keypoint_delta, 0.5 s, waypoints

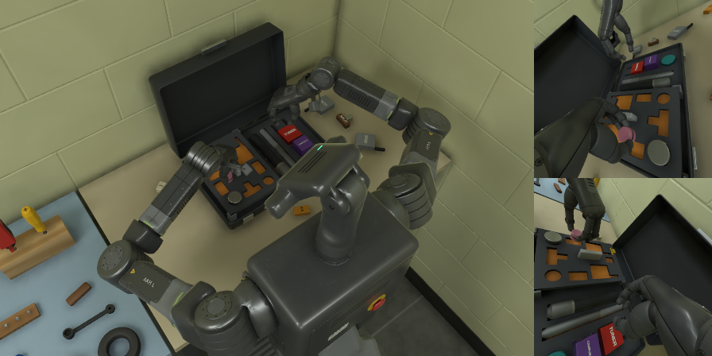R 52 1116 980, 0 100 0, -99 0 15, 20, tips 15 29 124, 23 65 125, 6 64 125, -10 40 66, -21 39 59. L -110 1143 805, 0 100 0, -26 0 -96, 23, tips 15 -28 124, 23 -64 125, 6 -67 125, -10 -43 56, -22 -42 51. Base. Camera 1268, 0 82 57, 100 0 0

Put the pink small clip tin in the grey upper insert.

R500500500495500500504500499t500500500i501499500m500500500r500500500l500500500 L611517518500499514501499483t501488497i499506499m501506498r500500500l500500500 B500500500
